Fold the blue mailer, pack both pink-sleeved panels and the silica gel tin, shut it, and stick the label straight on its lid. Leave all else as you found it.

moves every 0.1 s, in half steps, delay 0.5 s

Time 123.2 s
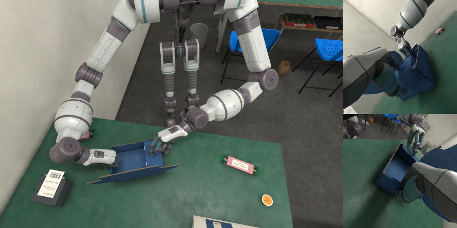C560 R422719303502598481599500513000t522548652i524573654m509555579e384679414 L481711318461576447577558526041t521485653i521402655m509445593e621684408

L502524499m500500497
L499524498501500497500
Rt502510497i501491497 L499528498501500493500t500498501i500505500m500501499
L497530499505500487500e493482479
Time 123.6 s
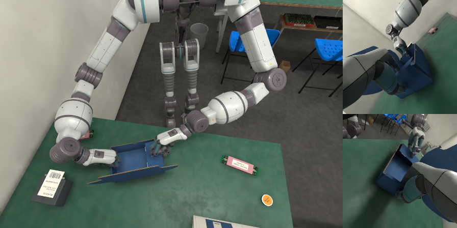C560 R422719303503598481599500513000t522548652i524573654m509555579e384680414 L481714317463579451581553524030t521475653i521405655m509445593e623677401

L495530498509500476500t500499500
L492530497510500469500m500502501
L495530498513498466500t500496499i501506499
L497530499512498464500m500501503
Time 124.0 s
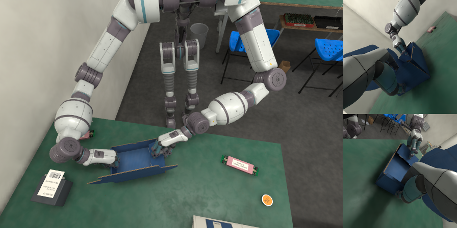C560 R422719303502598480599500513000t522548652i524573654m509555579e384679414 L482717317463579451582553524026t521475652i522411654m509444588e622677401

L500532500510498465500t500497500i500505500
L503534501509500467500t500498500i500504500m500501504
L505536502510500469500
L505536502508498474500t500497500i500504499
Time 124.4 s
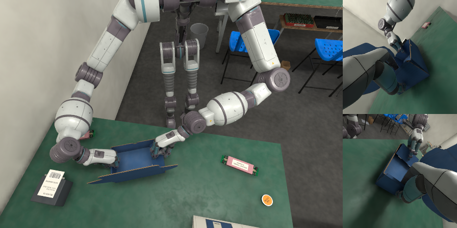C560 R422719303502598481599500512000t522548652i524572654m509555579e384679414 L481718316475585455588540525024t521473653i522414654m509444585e620669393

L506536504507498481500i500505499m500501507
L508530503504500489500
L509516505t500498500i500504500
L509504505t500498500m500501507
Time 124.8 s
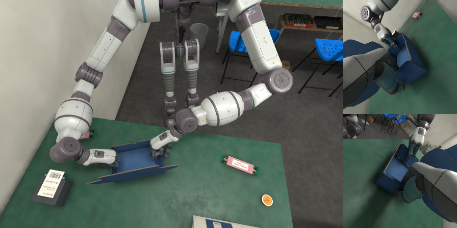C560 R422719303502598481599500512000t522548652i524573654m509555579e384679414 L481720316497592461595515528019t522470652i523417654m509444582e614659382

L509496505e509494500
L507494501t500498500i501506499
Lt500498500i501507499
Lt500498500
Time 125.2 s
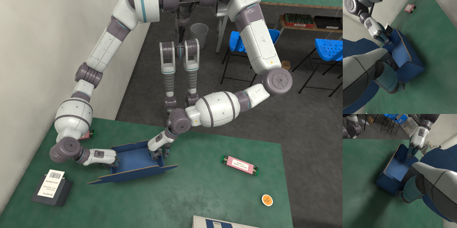C560 R422719303503598481599500512000t522548652i524573654m509555579e384679414 L482721317510593466596500528015t522467652i523419654m508445581e608653376

Lt500498500i501507499m500500501
Lt500498500i501508499
Lt500497499i501509498
Lt500496500i501510498m500500499
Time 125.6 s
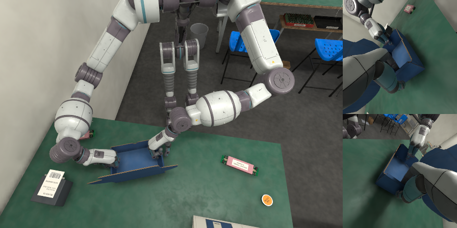C560 R422719303503598481599500513000t522548652i524573654m509555579e384679414 L483719317510593466596500528013t522465652i523418655m508446587e610652376

L503502501t500495499i501511497
Lt500495499i502511497
Lt500495499i502512497m500500499
Lt500495499i502513497
Lt500495499m500500499
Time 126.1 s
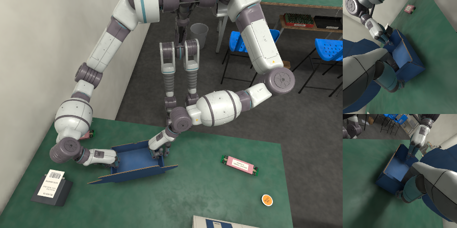C560 R422719303503598481599500513000t522549652i524573654m509555579e384679414 L483719317510593465596500528008t522462652i523420655m508446588e610652376

Lt500494498i502515496m500500499
Lt500492498i502516495
Lt501491498i503517495m500500499
Lt501490498i503517495m500499499
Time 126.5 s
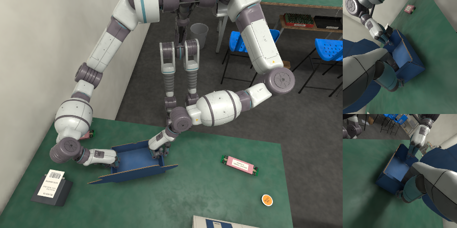C560 R422719303503598481599500513000t522549652i524573654m509555579e384679414 L483719317510593465596500528003t522458651i524423655m508446587e610652376

Lt501489497i503518494m500499498
Lt501488496i503520493
Lt501487496i503521493
L502506499t501486496i503522493m500500499
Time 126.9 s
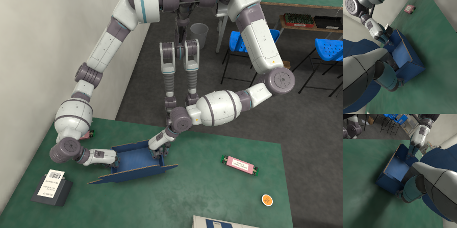C560 R422719303503598481599500513000t522549652i524573654m509555579e384679414 L483719317510593465596500528001t522457651i524424655m508446585e610652376

L500514500i503522492m500500497
L500522500t501489497i503518494
L502528499t502491497i503515495m500500497
L503532501t502492498i502511497
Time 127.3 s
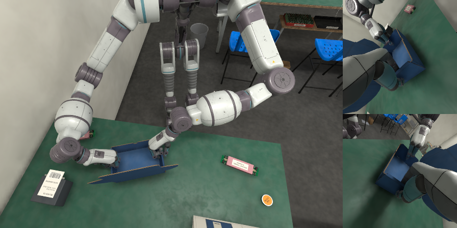C560 R422719303503598481599500513000t522549652i524573654m509555579e384679414 L483719317510593465596500528000t522456652i524425655m509445584e610652376

L503534501t501493498m500500499
L503536503t501493499i501507498
Lt501493498i500505498
Lt501493498m501501502
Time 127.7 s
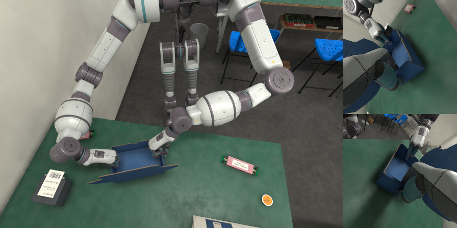C560 R422719303503598481599500513000t522549652i524573654m509555579e384679414 L483720317510593465596501528000t521456652i524429654m509445581e610653376

Li500503499
Lt501496499i500502499m500501501
L504530505t500499500i500501500m500500501
Lt500501500i500499500
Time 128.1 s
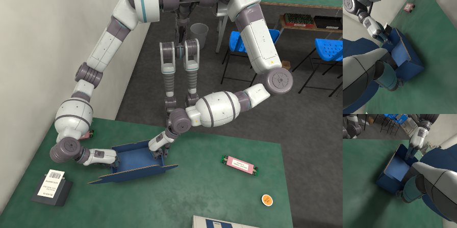C560 R422719303503598481599500513000t522549652i524573654m509555579e384679414 L482722317510593466596500528000t521459652i525434653m508443577e608654376

Lm500500501
Lt501500500i500499500
L507528506t501500500i500499500
Lt501504500i499494500m500500503
